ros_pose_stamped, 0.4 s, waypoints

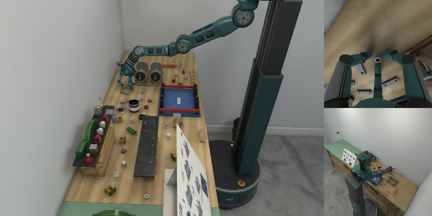R 712 -26 18, 7 -1 -100, -94 -34 -6, 34, tips 0 -26 153, 22 13 152, -22 13 152. Base. Camera 434 1378 854, 3 -81 -58, -100 -5 1
pose: {position: {x: 0.7118, y: -0.0260, z: 0.0180}, orientation: {x: -0.819, y: 0.573, z: -0.030, w: 0.016}}
gripper: {position: 0.0340}
thumb: {thumb_x: 0.0000, thumb_y: -0.0256, thumb_z: 0.1527}
index: {index_x: 0.0217, index_y: 0.0126, index_z: 0.1525}
middle: {middle_x: -0.0219, middle_y: 0.0126, middle_z: 0.1525}
base: {forward: 0.0000, left: 0.0000, turn_left: 0.000}

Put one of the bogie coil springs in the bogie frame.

pose: {position: {x: 0.7116, y: -0.0262, z: 0.0180}, orientation: {x: -0.819, y: 0.573, z: -0.030, w: 0.016}}
gripper: {position: 0.0220}
thumb: {thumb_x: 0.0000, thumb_y: -0.0183, thumb_z: 0.1528}
index: {index_x: 0.0172, index_y: 0.0092, index_z: 0.1525}
middle: {middle_x: -0.0162, middle_y: 0.0093, middle_z: 0.1526}
